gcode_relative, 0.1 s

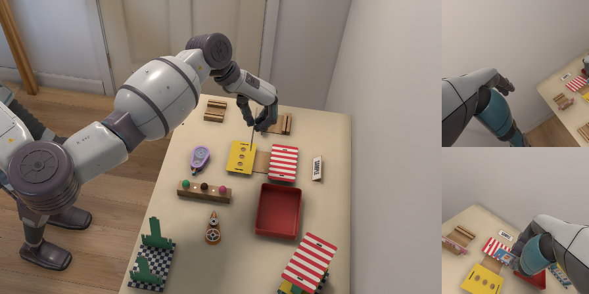R 822 -15 982, 2 0 -100, 100 8 2, 0, tips 21 48 153, 29 67 155, 6 68 154. L 706 332 1263, 0 0 -100, -100 0 0, 119, tips 22 14 152, 30 -130 154, 6 -130 154. Base. Camera 940 -887 1885, -15 64 -76, 97 25 2

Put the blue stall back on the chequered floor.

T1 G91 G1 X-8.3 Y-21.4 Z2.2
